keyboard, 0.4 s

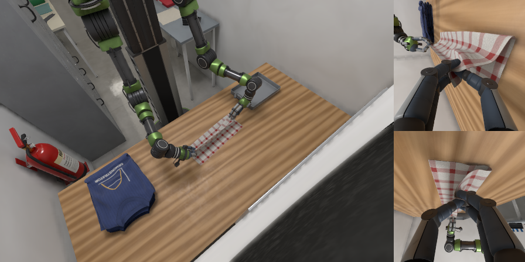R -104 961 454, 39 79 47, -82 6 58, 0, tips 0 1 142, 12 4 147, -12 1 148. L 148 970 693, -67 48 -56, 37 88 31, 0, tips 0 -1 141, 12 -6 148, -12 -4 147. Base. Camera 1049, -7 85 52, 100 8 0

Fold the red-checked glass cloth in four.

R> a14 r9 w15 i1 l1 L> a15 r7 w17
